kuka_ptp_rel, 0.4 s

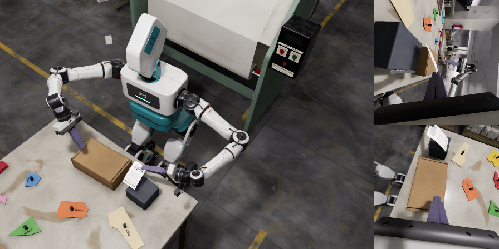R joints 102 36 -77 84 -70 88 -39, 523 -98 166, 9 42 -90, 100 0 10, 0. L joints 67 81 -66 99 -20 63 24, 456 228 162, 18 -95 -23, 30 -17 94, 0. Torso joints 210. Base. Camera 1090 759 1513, -56 -29 -78, -51 86 5

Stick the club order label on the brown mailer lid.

L: PTP_REL {A1 3.38, A2 -6.12, A3 -0.64, A4 11.26, A5 -9.47, A6 -16.55, A7 13.58}
L: GRIP(0.0)
